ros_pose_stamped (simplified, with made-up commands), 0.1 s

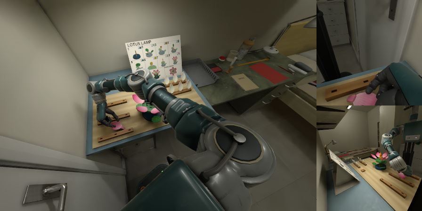R 479 -9 54, -48 -33 -81, -57 82 0, 12, tips 15 28 125, 16 66 126, 6 44 74, -10 40 66, -21 39 60. Base. Head -37 55. Camera 112 -45 622, 45 -35 -82, -61 -79 0
pose: {position: {x: 0.4786, y: -0.0093, z: 0.0537}, orientation: {x: 0.284, y: -0.908, z: 0.091, w: 0.293}}
gripper: {position: 0.0122}
thumb: {thumb_x: 0.0153, thumb_y: 0.0277, thumb_z: 0.1247}
index: {index_x: 0.0156, index_y: 0.0662, index_z: 0.1259}
middle: {middle_x: 0.0065, middle_y: 0.0436, middle_z: 0.0739}
ring: {ring_x: -0.0099, ring_y: 0.0402, ring_z: 0.0658}
little: {little_x: -0.0213, little_y: 0.0389, little_z: 0.0596}
base: {forward: 0.0000, left: 0.0000, turn_left: 0.000}
head: {pan: -0.653, tilt: 0.963}

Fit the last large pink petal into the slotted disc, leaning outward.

pose: {position: {x: 0.4597, y: -0.0218, z: 0.0412}, orientation: {x: 0.280, y: -0.910, z: 0.088, w: 0.293}}
gripper: {position: 0.0118}
thumb: {thumb_x: 0.0155, thumb_y: 0.0277, thumb_z: 0.1248}
index: {index_x: 0.0155, index_y: 0.0660, index_z: 0.1259}
middle: {middle_x: 0.0064, middle_y: 0.0437, middle_z: 0.0741}
ring: {ring_x: -0.0100, ring_y: 0.0404, ring_z: 0.0659}
little: {little_x: -0.0206, little_y: 0.0391, little_z: 0.0600}
base: {forward: 0.0000, left: -0.0001, turn_left: 0.000}
head: {pan: -0.650, tilt: 0.962}
